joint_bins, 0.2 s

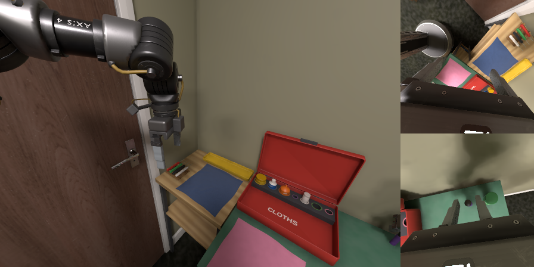R joints 99 67 -118 88 -46 -20 -48, 597 -602 69, 51 -25 -82, -43 -90 0, 37. L joints 144 20 -123 102 -69 47 75, 484 190 363, 0 0 -100, 100 0 0, 110. Torso joints 687. Base. Camera 139 20 613, 87 20 -45, 22 -98 0

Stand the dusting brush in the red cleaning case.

128 129 128 129 129 128 128 86 128 128 128 128 128 128 128 255 128 128 128 128
